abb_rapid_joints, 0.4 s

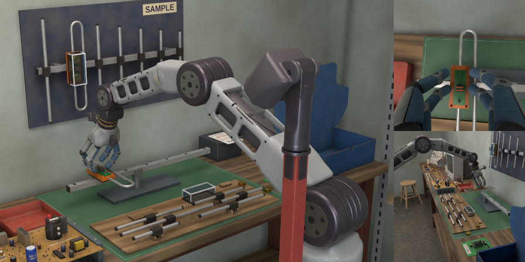R joints -6 54 58 -1 46 93, 1131 85 122, 38 3 -92, 7 -100 -1, 36, tips 18 -26 146, 18 26 146, -18 24 146, -18 -24 146. Torso joints 318. Base. Camera -452 968 806, 74 -60 -31, -63 -78 0
MoveAbsJ [-6.1,53.7,58.2,-0.7,45.6,92.6], vmax, fine, tool0;
g_MoveTo 35.6;
Set_thumb [18.4,-25.8,146.3];
Set_index [18.4,25.7,146.4];
Set_middle [-18.4,24.3,146.2];
Set_ring [-18.4,-24.4,146.1];
Set_torso [318.4];
Set_base [0.0,0.0,0.0];

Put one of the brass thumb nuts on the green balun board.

MoveAbsJ [-4.8,50.9,59.5,0.3,47.1,90.3], vmax, fine, tool0;
g_MoveTo 36.2;
Set_thumb [18.4,-25.9,146.3];
Set_index [18.4,26.4,146.3];
Set_middle [-18.4,25.2,146.6];
Set_ring [-18.4,-25.3,146.5];
